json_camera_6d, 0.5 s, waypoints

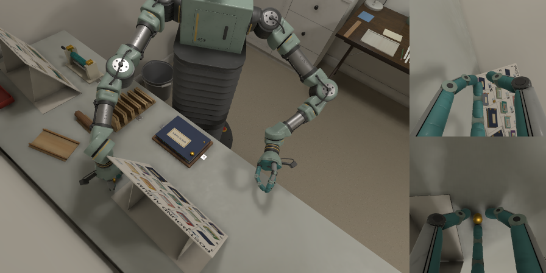R -357 167 994, -12 56 82, -28 -81 51, 32, tips 0 -24 147, 21 12 146, -20 12 147. L 230 194 972, -28 82 -50, 27 -43 -86, 12, tips 0 27 147, 8 -4 147, -5 -3 145. Base. Camera 968, 12 -56 -82
{"right": {"position": [-0.357, 0.167, 0.994], "rotation": [-0.952, 0.167, -0.256, -0.280, -0.813, 0.511], "gripper": 0.032, "thumb": [0.000, -0.024, 0.147], "index": [0.021, 0.012, 0.146], "middle": [-0.020, 0.012, 0.147]}, "left": {"position": [0.230, 0.194, 0.972], "rotation": [0.923, 0.373, 0.096, 0.265, -0.433, -0.861], "gripper": 0.012, "thumb": [0.000, 0.027, 0.147], "index": [0.008, -0.004, 0.147], "middle": [-0.005, -0.003, 0.145]}, "base": [0.000, 0.000, 0.000]}

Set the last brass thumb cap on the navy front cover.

{"right": {"position": [-0.356, 0.167, 0.994], "rotation": [-0.952, 0.167, -0.257, -0.280, -0.813, 0.510], "gripper": 0.021, "thumb": [0.000, -0.017, 0.147], "index": [0.016, 0.010, 0.146], "middle": [-0.015, 0.008, 0.146]}, "left": {"position": [0.230, 0.194, 0.972], "rotation": [0.923, 0.373, 0.095, 0.264, -0.433, -0.862], "gripper": 0.010, "thumb": [0.000, 0.027, 0.147], "index": [0.007, -0.004, 0.147], "middle": [-0.004, -0.002, 0.144]}, "base": [0.000, 0.000, 0.000]}
